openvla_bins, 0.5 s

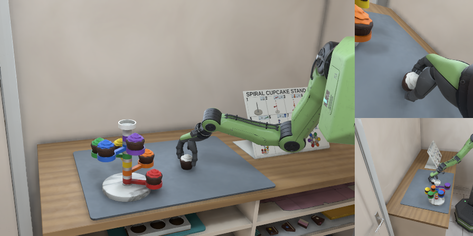R 39 162 1409, -5 94 33, -61 -29 74, 62, tips 15 8 125, 23 86 126, 6 84 125, -10 40 66. Base. Camera 671, 5 -94 -34

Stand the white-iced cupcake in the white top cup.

128 132 130 128 127 127 127 128 132 128 128 124 128 128 122 128 128 128 128 128 128 128
